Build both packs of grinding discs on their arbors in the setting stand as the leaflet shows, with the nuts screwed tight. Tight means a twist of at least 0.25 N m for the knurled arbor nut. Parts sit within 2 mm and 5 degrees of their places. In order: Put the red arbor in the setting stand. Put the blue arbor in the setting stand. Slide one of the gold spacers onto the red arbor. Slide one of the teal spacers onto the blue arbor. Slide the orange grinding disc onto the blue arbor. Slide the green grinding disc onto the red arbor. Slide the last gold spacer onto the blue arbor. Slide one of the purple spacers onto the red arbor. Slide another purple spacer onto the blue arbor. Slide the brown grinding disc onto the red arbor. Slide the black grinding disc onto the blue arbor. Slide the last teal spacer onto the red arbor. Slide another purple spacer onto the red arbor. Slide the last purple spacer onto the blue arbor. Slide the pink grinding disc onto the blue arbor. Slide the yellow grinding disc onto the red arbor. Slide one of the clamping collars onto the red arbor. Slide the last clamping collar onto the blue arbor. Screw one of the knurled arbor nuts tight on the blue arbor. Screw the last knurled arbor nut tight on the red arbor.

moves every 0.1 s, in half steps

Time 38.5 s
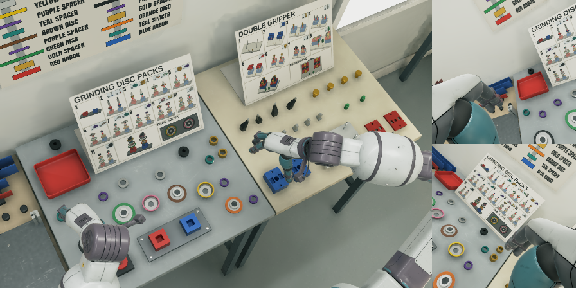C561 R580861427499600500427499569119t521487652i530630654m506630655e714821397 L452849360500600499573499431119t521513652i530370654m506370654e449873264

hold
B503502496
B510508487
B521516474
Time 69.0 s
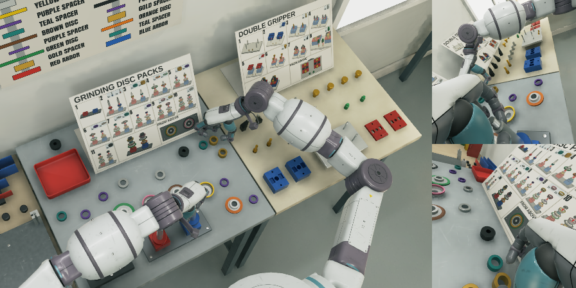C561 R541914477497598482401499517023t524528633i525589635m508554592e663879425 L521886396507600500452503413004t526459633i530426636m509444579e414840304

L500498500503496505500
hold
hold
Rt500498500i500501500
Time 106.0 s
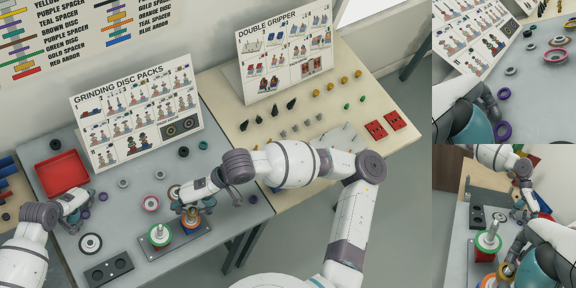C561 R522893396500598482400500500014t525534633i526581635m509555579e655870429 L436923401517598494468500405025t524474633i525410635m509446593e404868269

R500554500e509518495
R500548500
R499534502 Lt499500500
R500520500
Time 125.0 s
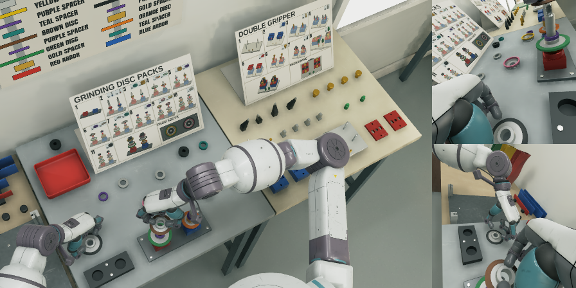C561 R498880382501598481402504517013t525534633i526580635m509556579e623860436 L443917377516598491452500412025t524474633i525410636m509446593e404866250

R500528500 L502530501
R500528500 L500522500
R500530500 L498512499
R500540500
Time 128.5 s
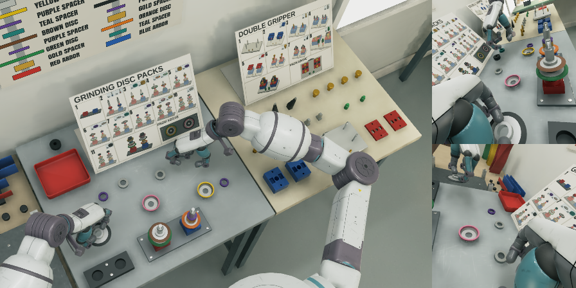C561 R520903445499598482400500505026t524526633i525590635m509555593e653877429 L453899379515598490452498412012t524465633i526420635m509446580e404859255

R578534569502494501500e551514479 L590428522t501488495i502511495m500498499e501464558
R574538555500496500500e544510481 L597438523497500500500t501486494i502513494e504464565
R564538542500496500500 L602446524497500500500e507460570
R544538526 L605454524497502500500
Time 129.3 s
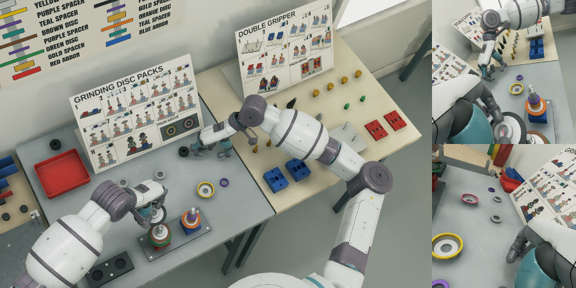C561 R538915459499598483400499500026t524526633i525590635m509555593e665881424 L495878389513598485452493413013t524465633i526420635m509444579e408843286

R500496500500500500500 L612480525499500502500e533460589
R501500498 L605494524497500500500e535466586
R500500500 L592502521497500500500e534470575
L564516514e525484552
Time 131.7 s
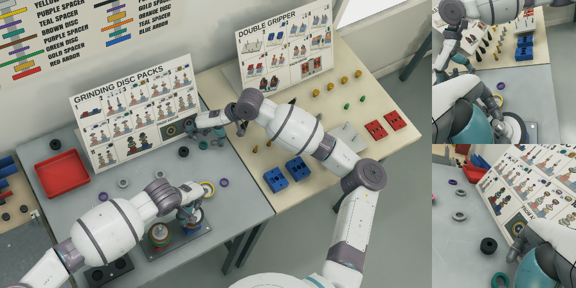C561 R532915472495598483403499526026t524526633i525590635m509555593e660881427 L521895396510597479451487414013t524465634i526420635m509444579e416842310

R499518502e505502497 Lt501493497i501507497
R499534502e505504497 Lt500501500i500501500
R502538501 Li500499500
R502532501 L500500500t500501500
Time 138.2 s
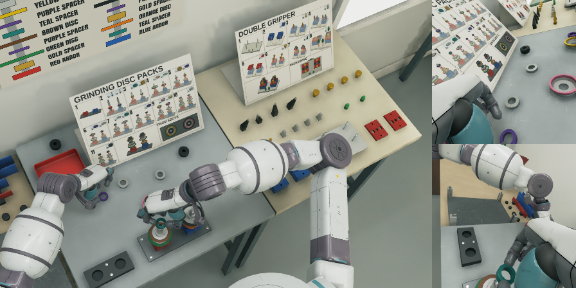C561 R499880381499598482401503517014t525534633i526580635m509556579e624859436 L449915417517598492460500409025t524473634i525410635m509446593e407864289

Rt500503499i501495498
hold
R499502502 L500502500
R499510502500498503500 L500518500
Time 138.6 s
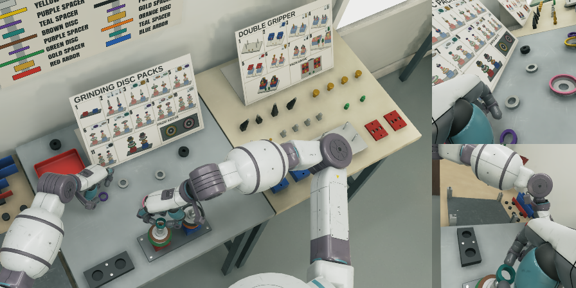C561 R499880381499598482401502517014t525534633i526581635m509556579e624860436 L449915417517598492460500409025t524473634i525410635m509446593e407864289

R499520502 L500532500
R500526500500500503500 L500538500
R498528499 L500532500
R498528499 L500522500
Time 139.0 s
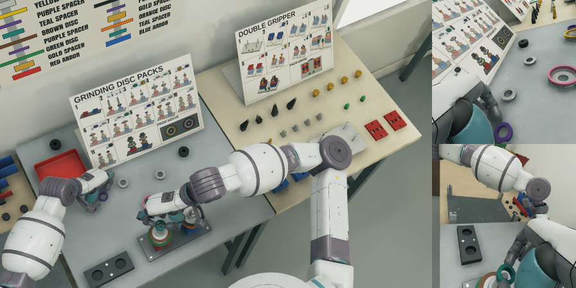C561 R498885381497598482401500516014t525534633i526581635m509556579e626863436 L449923417517598492460500409025t524473634i525410635m509446593e407867289

R500530500 L500512500
R502532501
R502534501
R500532500e504508498
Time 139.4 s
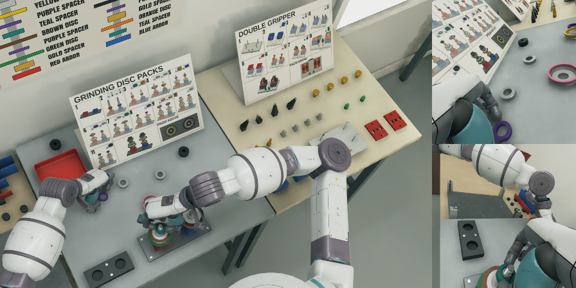C561 R498892381498598482401501516014t525534633i526581635m509556579e626867436 L449923417517598492460500409025t524473633i525410635m509446593e407868289

R500528500e504506498
R500518500 Lt500501500
R500512500
hold
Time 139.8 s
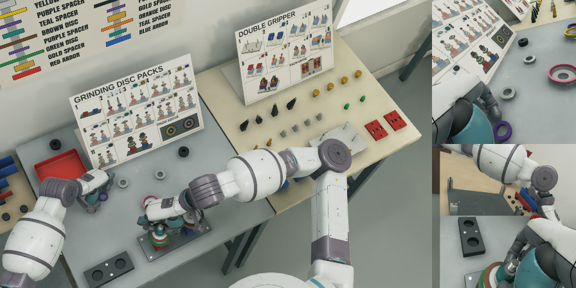C561 R498895381497598482401500516014t525534633i526581635m509556579e627869436 L449923417517598492460500409026t524474633i525410635m509446593e407868289

hold
hold
Rt500502499i501497499 Lt500496500i500503500
Rt501500500i500499500 L500502500500498500500t500495500i501505500
Rt500499500i500501500
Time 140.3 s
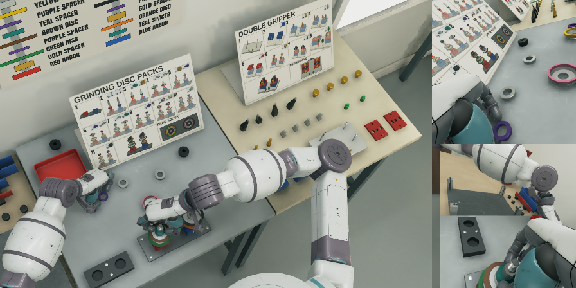C561 R498895381497598482401500516015t525534634i526581636m509556579e627869436 L449924417517598492460500408022t524471633i525413635m509446593e407868289

R500498500 Lt500497500i501505500
Rt500499500i500501500 Li500505500
R500494500t500498500 Lt500498500
R502474501t500494501i499505499m500500501 Lt500498500i500505500
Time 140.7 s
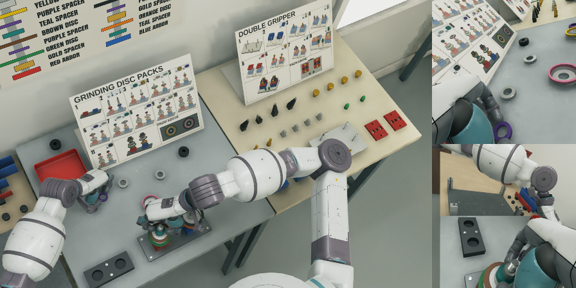C561 R498895381497598482401500516017t525532634i526583636m509556579e627869436 L449924417517598493460500408016t524468633i526418635m509446593e406868288

R505452507t499491501i498509499m500499506 Lt500501500i500500501
R518432520500502500500t499495499i499507499m500500507 Lt500497499i501504498m500500499
R532424534t500499499m500500507 Lt501491497i502509496m500500496
R554438554500502500500t500502499m500500507e563476490 L500498500500502500500t501487495i502512494
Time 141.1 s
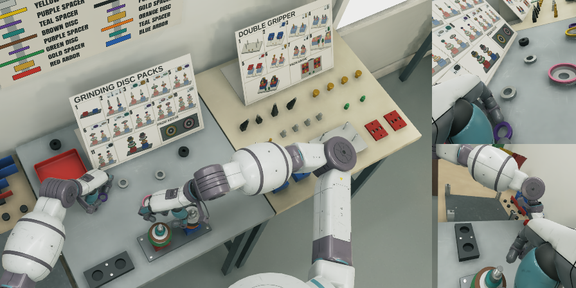C561 R501884384497598482402500517028t524525634i525591635m509556585e630863435 L449924417517598493460500408014t525467633i526420635m509446592e407868288

R569462570500504500500m500499506e588488484 L502492501t501489496i502510495m500500496e502490504
R577490579m500499505e599506478 L504480498500502500500t501489496i502511496m500500496
R579508583500502500500i500499500e600518473 L511466493499502502500t500493498i501508498m500500496
R578526582500504500500e598526469 L522452482t500495498i500506498m500500496
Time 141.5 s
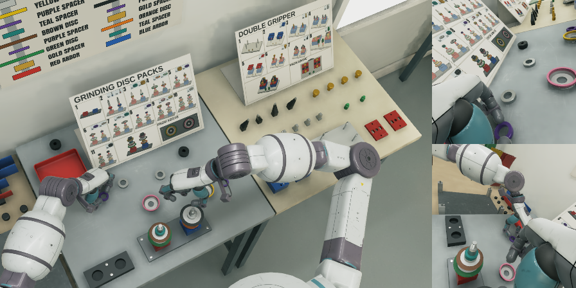C561 R515878399496598482402500519026t524526633i525591635m509554592e650863431 L449921417517598492459500409012t525466633i527421635m509446586e406866288

R576532581e596526465 L536440472497502500500m500500496
R574540577e587524463 L548430464497502500500t500494497i501507497m500500496
R576546575501502498500e581522461 L557430456496504502500t501493497i502508496m500500496
R572554572500504500500e578522458 L563432451496504502500t501492497i502510496m500499497
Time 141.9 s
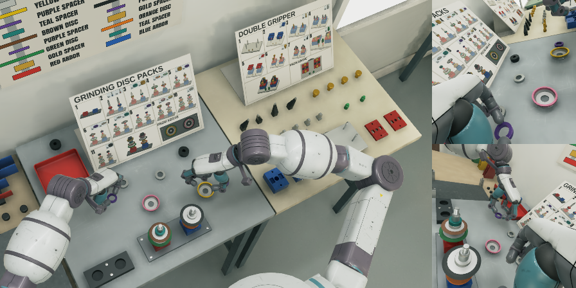C561 R532887417495598483402499521025t524526633i525590635m509554593e669869423 L459907410515598490458498410012t524466633i526421635m509446581e406859285

R568558571500504500500e570520459 L566432451496504502500t501490496i502511495
R563568568e560516461 L567434449494502501500t501489495i502512494m500499499
R560574562501504498500 L567436449494504501500t501487495i502513494
R549578551 L569440448
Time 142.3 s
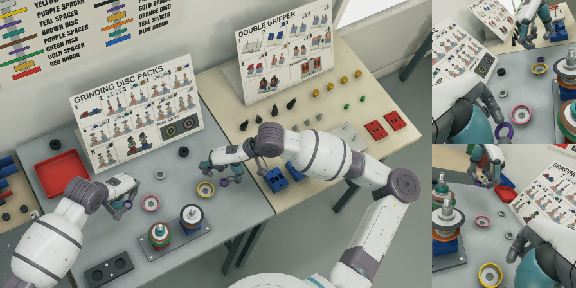C561 R544898430495598483403499523025t524526633i525590635m509554593e683873415 L471894400514598488456495410012t525466633i526421635m509445579e406852282

R536576538 L570442446494504501500e502468491
R521564522500502500500 L571446445e505464497
R510546510 L573450446494504501500e506464499
R503524503 L567460449494504501500e506468502
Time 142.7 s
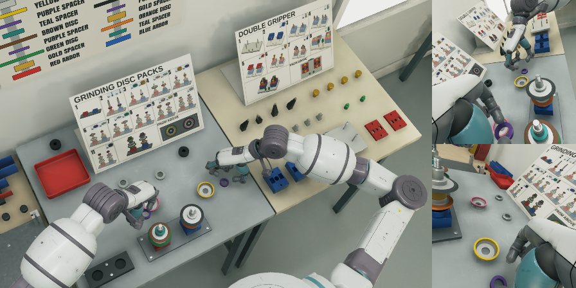C561 R551913437495598483403499525025t524526633i525590635m509554593e688876411 L488881388512598485454492412012t525466634i526421635m509445579e407845280

L560476456494504501500
L540496471
L522512482497502500500
L508512494
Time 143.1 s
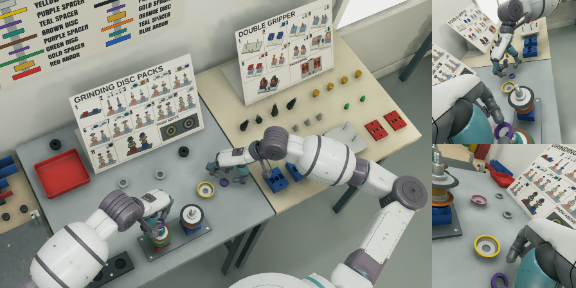C561 R551915437495598483403499525025t524526633i525590635m509554593e688876411 L497880381511598483452490413012t525466634i526421635m509445579e408842281

Lt501491496i502510496
Lt500495498i501506498m500499499
L500500500
R500502500 L500502500501500498500i501506497
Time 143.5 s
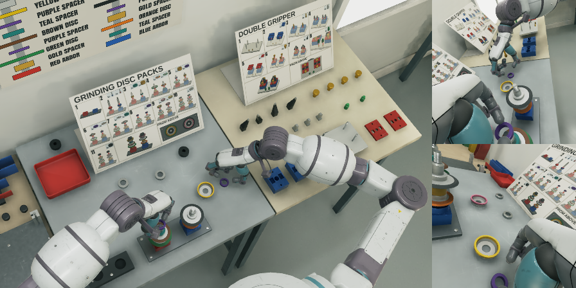C561 R551914437495598483403499525025t524526633i525590635m509554593e688876411 L497880381511598482452489413013t525466634i526421636m509444578e408843281

R500516500 L499510502512500492500m500500501
R500532500 L497518503521500487500
R498538499 L497524500517500488500t501494497
R498532499 L498526499t501493497i501508497
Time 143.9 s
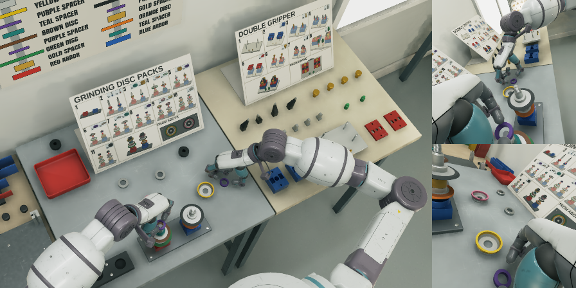C561 R551919437495598483403499525025t524526633i525590635m509554593e688878410 L497883381517598492452501412013t525466634i526421636m509444579e406848275

R502522501 L503528500t501494497i501507497e498508493
R502514501 L502530501t500495497i501506497e500504497
L500530500
L498532499t500495498
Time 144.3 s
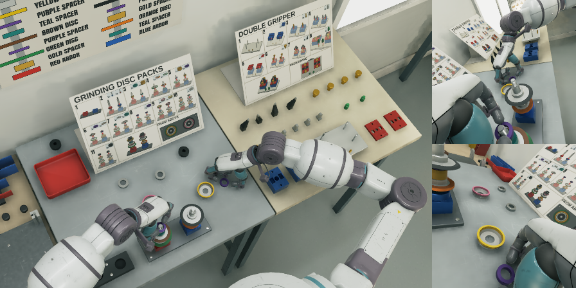C561 R551923437495598483403499525025t524527633i525590635m509554593e688878410 L498888382517598492452502413013t525465633i526421636m509444579e405850274

L498522499i501507497
L500512500502500501500i501506497
Rt500499500 L500506500
L500502500
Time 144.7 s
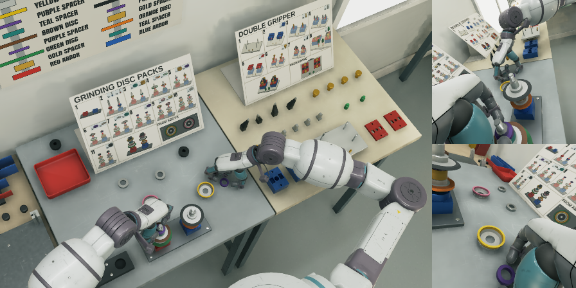C561 R551923437495598483403499525025t524527633i525590635m509554593e688878410 L497893381517598493452502412013t525465633i526421635m509444579e405852274

hold
hold
Rt500503500i500497500 Lt500498499i500503499
R500500500500498500500t500505500i501496500 Lt500499500i500501500
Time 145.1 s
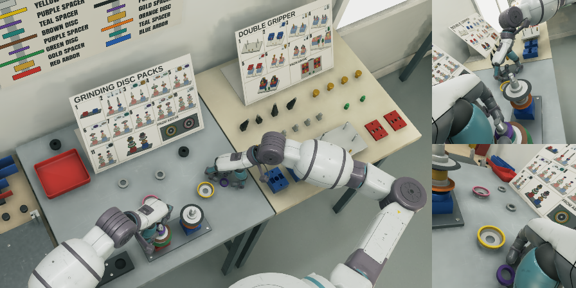C561 R551923437495598483403499525024t524527633i525588635m509554593e688878410 L497893381517598493452502412013t525465633i526420635m509444579e405852274

Ri501496500 Lt500501500i500499500
Rt500503500i501496500 L500498500
Rt500502500i500496500 Lt500502500i500498500
Rt500502500i500496500 L500494500t500503500i500496500m500501502
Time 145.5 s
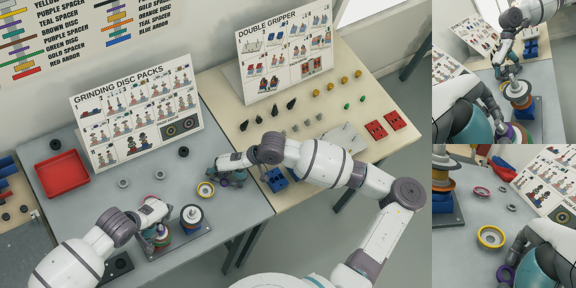C561 R551923437495598483403499524017t524531633i526584635m509554593e688878410 L497892381517598493452502412015t525467633i526419635m509444579e405852274

Rt500503500i500496501 L500478503t500506500i499493500m500501507
Rt499503500i500496501 L498460509t500508501i499492500m500500507
Rt500501500i500499500 L493452528499500502500t500504500m500500507
Rt500505498i501494497m500500497 L486456548m500500507e510476542
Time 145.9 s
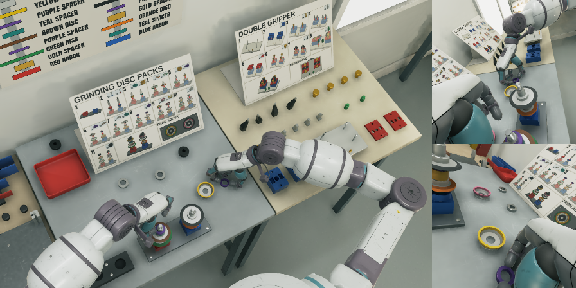C561 R551922437495598483403499525014t524533633i526581636m509554593e688878410 L496884385517598493452502413026t525474634i525411636m509445587e406849276

R502500501t501510496i502490495m500499496 L482478573m500501506e513482557
R500494500500502500500t501512495i502488494 L477504587497500500500e512496564
R497482497500500500500t501513495i502486494m500500496 L475532591e511514569
R492466494500498500500t501513495m500500496 L477552585m500500501e510522557
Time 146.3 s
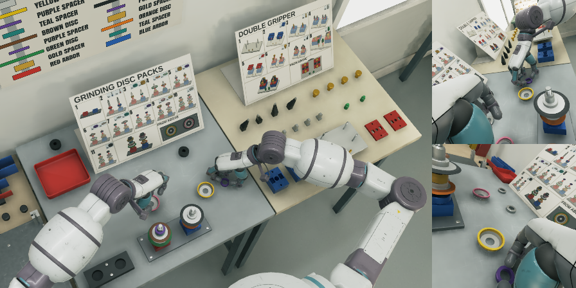C561 R551921437495598483403499525012t525534633i526580635m509554588e688878410 L492885400517598491451500413025t525474633i525410636m509446592e408848289

R484446479500494497500t501510497i502490496m500500496 L481574567e509528546
R474432463500492497500t500506498i501494497m500500496 L487586551e506536536
R464422452500490497500i501493497m500500496e463480529 L491586534502500501500e503536521
R459422443499490494500m500500496 L493582521e501532514
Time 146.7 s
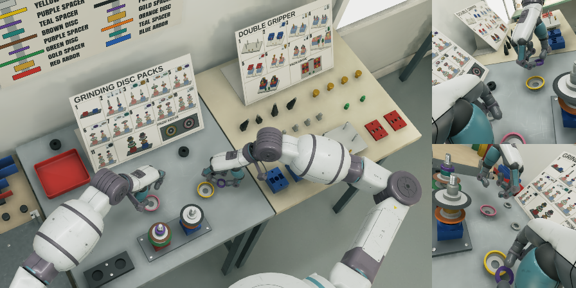C561 R545906429498598483402501519012t525534633i526580635m509554582e683875414 L489903412516598490451500413025t525474633i525410636m509445593e410855298

R455422438499490494500t500508497i501492497m500501497 L495562509e501524506
R454424434498490496500t501510496i502491496m500501498 L497544500
R452428432498490496500t501511496i502489496m500502498 L500522500
R451430431498488496500t501512495i502488495
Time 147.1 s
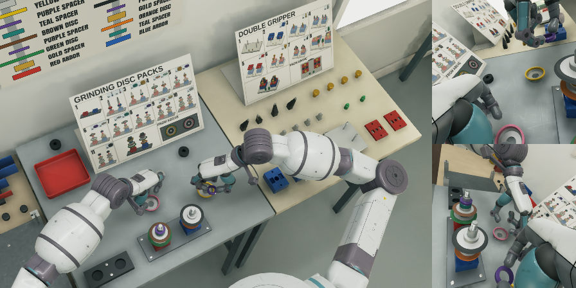C561 R536891415502598483401505512013t525534634i526579635m509556579e671870422 L488911413516598491451500413025t525474633i525410636m509445593e409859298

R451432431498488496500t501514495i502487494 L500502500
R449438430498488496500t501514494e420466535
R451450431499488494500t501515494i503486493e425466532
R457466439498490496500t500513494i502487494
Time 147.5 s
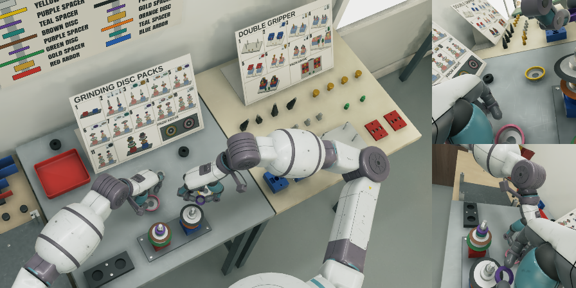C561 R526879400507598483400508503013t525534634i526579636m509556579e655864429 L488911413516598491451500413025t525474633i525410636m509445593e409859298

R470492457498492496500t500509496i501491496 L500498500
R484510479498494499500t500507497i501493497
R494512492
R498506499500498500500
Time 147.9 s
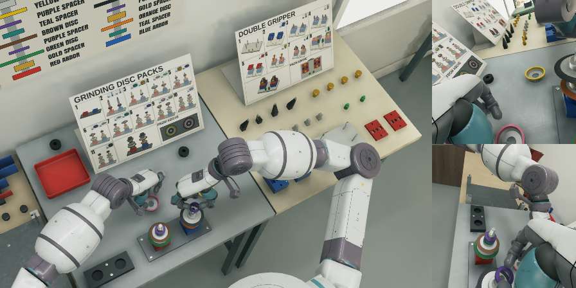C561 R523880396509598482400509500013t525534634i526579636m509556579e648863431 L488911413516598491451500413025t525474633i525410636m509445593e409859298

hold
hold
R497508500499500504500 Lt500501500i500499500
R496516502498500509500 Lt499505503i499495503
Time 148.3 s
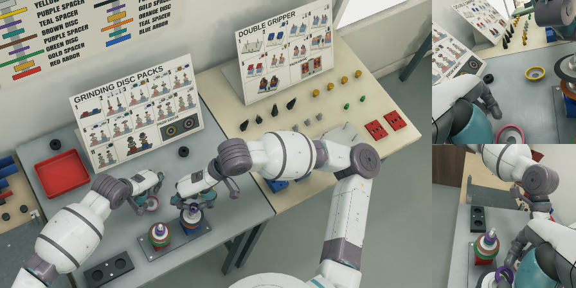C561 R522881396508598482400508499013t525534634i526579636m509556579e648864431 L488911413516598491451500413026t525474633i525410636m509445593e409859298

R497524500499500507500 Lt496508509i498495507
R500528500 L500502500t495510514i497490513
R500530500 L500512500t496505511
R500530500 L498526499t499502506
